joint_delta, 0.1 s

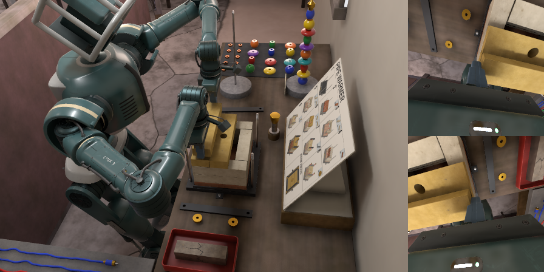R joints 92 38 -82 123 -83 98 -94, 349 -112 168, 0 -2 -100, 0 -100 2, 0. L joints 111 42 -102 125 -76 84 -99, 347 133 168, 1 2 -100, 1 -100 -2, 0. Torso joints 365. Base. Camera 572 -861 955, -20 71 -68, 98 19 -9

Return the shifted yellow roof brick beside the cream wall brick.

R497484502431489496446500 L486480506430498501451500 B500500500
